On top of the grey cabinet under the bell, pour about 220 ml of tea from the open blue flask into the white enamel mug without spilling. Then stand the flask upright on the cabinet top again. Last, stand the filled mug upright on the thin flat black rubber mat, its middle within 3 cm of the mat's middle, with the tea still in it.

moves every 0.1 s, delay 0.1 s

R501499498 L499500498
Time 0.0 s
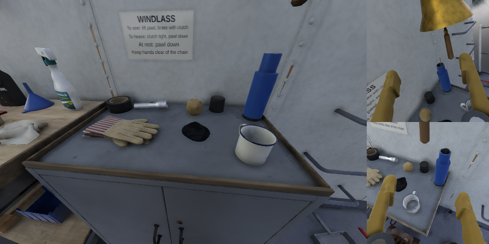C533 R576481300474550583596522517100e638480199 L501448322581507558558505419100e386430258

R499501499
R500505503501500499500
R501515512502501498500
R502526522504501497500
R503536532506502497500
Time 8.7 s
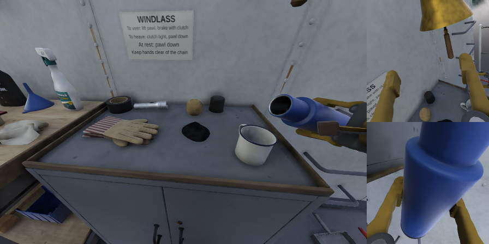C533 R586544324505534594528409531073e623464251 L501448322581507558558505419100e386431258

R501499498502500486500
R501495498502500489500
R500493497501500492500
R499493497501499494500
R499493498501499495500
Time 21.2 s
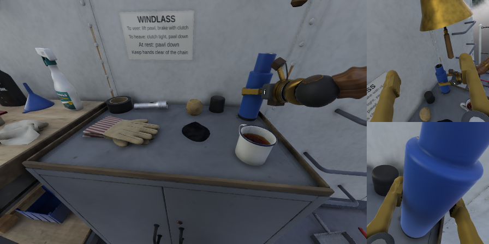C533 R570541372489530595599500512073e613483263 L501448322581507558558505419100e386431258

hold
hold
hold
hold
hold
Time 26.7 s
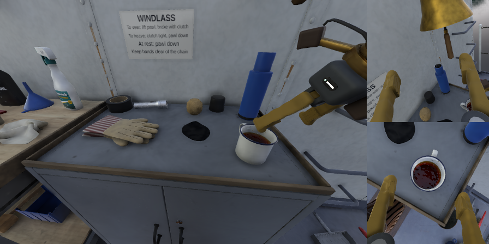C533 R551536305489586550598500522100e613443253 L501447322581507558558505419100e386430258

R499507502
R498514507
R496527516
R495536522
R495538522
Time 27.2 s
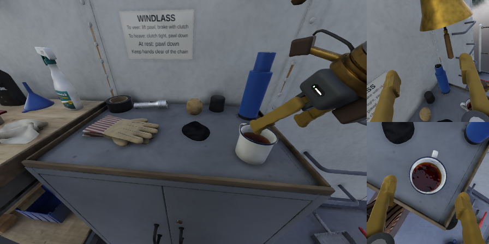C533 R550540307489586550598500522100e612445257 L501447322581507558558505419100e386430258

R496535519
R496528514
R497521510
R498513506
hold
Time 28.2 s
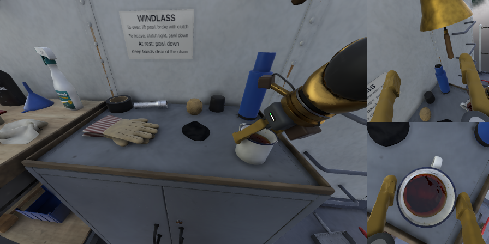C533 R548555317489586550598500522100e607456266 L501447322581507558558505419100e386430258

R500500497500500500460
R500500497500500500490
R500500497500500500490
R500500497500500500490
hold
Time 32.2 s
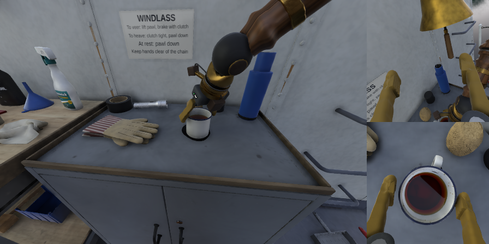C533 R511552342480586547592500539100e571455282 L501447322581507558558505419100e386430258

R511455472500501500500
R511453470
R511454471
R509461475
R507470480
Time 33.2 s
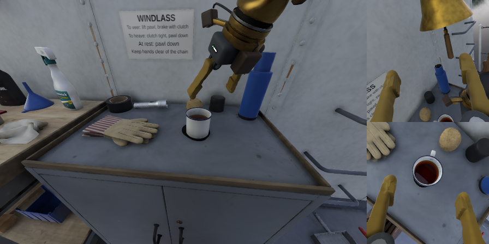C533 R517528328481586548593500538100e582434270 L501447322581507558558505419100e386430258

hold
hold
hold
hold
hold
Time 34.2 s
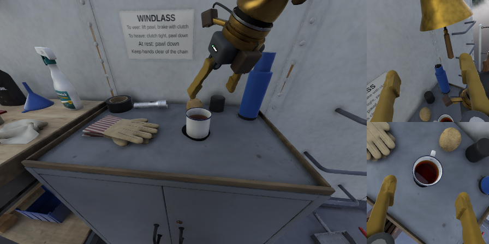C533 R517527328481586548593500538100e582434270 L501447322581507558558505419100e386430258

hold
hold
hold
hold
hold
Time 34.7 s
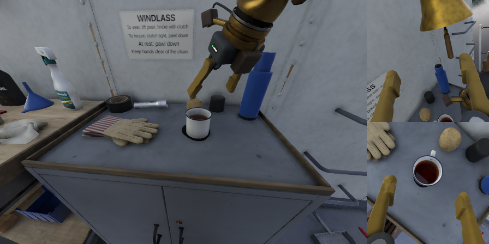C533 R517528328481586548593500538100e582434270 L501447322581507558558505419100e386430258

done
